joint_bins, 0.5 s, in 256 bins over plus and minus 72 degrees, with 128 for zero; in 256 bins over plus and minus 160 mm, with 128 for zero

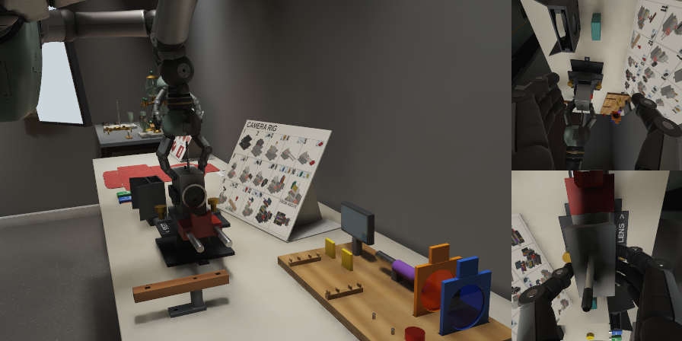R joints 106 -7 -113 98 -63 12 14, 417 95 178, 0 0 -100, -100 0 0, 52, tips 0 -39 145, 23 31 147, 0 31 147, -23 31 147. L joints 119 77 -118 106 -73 30 -56, 461 358 275, 1 -47 -88, 100 3 -1, 102, tips 0 61 145, 23 -59 147, 0 -59 147, -23 -59 147. Torso joints 878. Base. Camera 207 -990 406, 33 92 -21, 94 -35 -5

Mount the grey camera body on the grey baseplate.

128 128 128 128 128 128 128 115 128 114 130 128 137 129 128 138 129 128 138 129 121 133 125 111 142 114 141 213 128 128 128 128 128 128 128 128 128 128 128 128 128 128 128 128
